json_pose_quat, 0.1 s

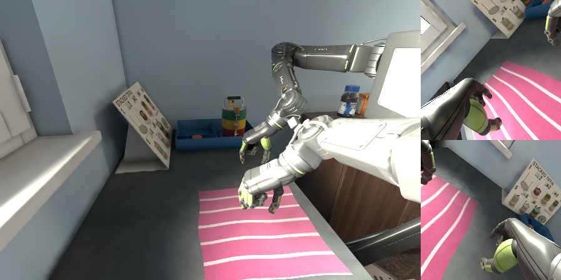R 425 -63 66, 0 -1 -100, 100 8 0, 31, tips 15 15 125, 15 79 125, 6 44 75, -10 40 66, -21 39 60. L 417 160 69, 0 1 -100, -100 3 0, 31, tips 15 -15 124, 15 -78 125, 6 -44 74, -10 -40 66, -21 -39 60. Base. Camera 458 563 420, 16 -90 -41, -98 -18 -1
{"right": {"position": [0.425, -0.063, 0.066], "rotation": [0.001, 0.678, 0.735, -0.004], "gripper": 0.031, "thumb": [0.015, 0.015, 0.125], "index": [0.015, 0.079, 0.125], "middle": [0.006, 0.044, 0.075], "ring": [-0.010, 0.040, 0.066], "little": [-0.021, 0.039, 0.060]}, "left": {"position": [0.417, 0.160, 0.069], "rotation": [0.001, -0.695, 0.719, 0.004], "gripper": 0.031, "thumb": [0.015, -0.015, 0.124], "index": [0.015, -0.078, 0.125], "middle": [0.006, -0.044, 0.074], "ring": [-0.010, -0.040, 0.066], "little": [-0.021, -0.039, 0.060]}, "base": [0.000, 0.000, 0.000]}

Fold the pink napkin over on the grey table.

{"right": {"position": [0.424, -0.064, 0.066], "gripper": 0.032, "ring": [-0.009, 0.040, 0.066], "little": [-0.021, 0.039, 0.059]}, "left": {"index": [0.015, -0.079, 0.125], "ring": [-0.009, -0.040, 0.066]}, "base": [0.003, 0.001, 0.053]}
